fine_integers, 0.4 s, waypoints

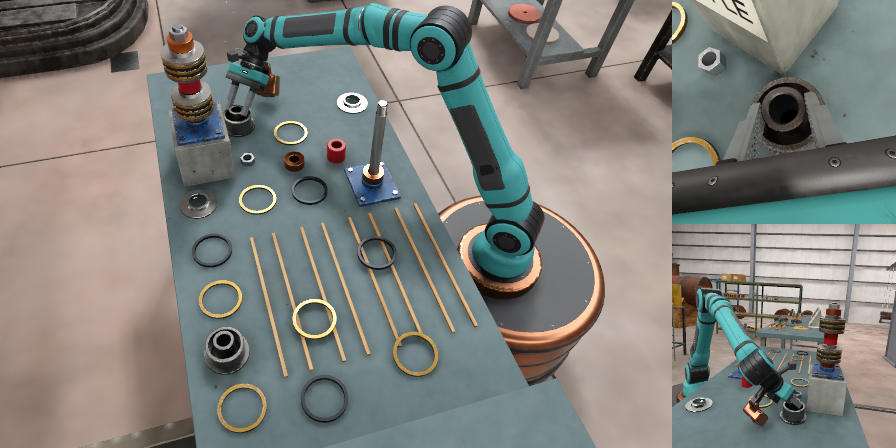R 754 -515 64, 49 51 -70, 72 -70 0, 42. Camera 890 746 1111, -22 -58 -79, -95 30 4
75380,-51540,6421,-24430,-10324,-10177,4242

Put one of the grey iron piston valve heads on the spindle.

74599,-50652,11509,-24421,-10382,-10138,2690
